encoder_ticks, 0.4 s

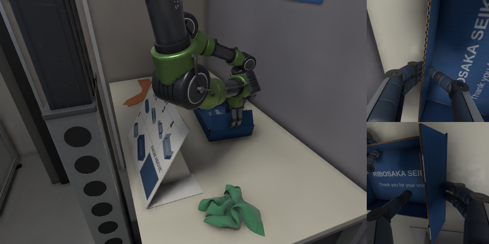R joints -31 4 72 54 -52 100, 430 102 97, 5 23 -97, -8 -97 -23, 59, tips 0 -39 145, 12 37 147, -12 37 147. L joints 3 24 41 -3 -93 -8, 538 246 44, 21 -3 -98, -97 8 -21, 0, tips 0 6 145, 12 -8 146, -12 -8 147. Torso joints 842. Base. Camera 0 -667 625, 23 81 -53, 95 -30 -4
1690,2098,2871,2657,1454,3191,59,0,-39,145,12,37,147,-12,37,147,2085,2318,2518,2014,995,1962,0,0,6,145,12,-8,146,-12,-8,147,842,0,0,2048

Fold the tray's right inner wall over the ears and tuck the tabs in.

1699,2100,2849,2683,1460,3157,56,0,-38,146,12,36,146,-12,36,146,2086,2325,2494,2014,1008,1963,0,0,-6,141,12,6,139,-12,10,138,842,0,0,2048
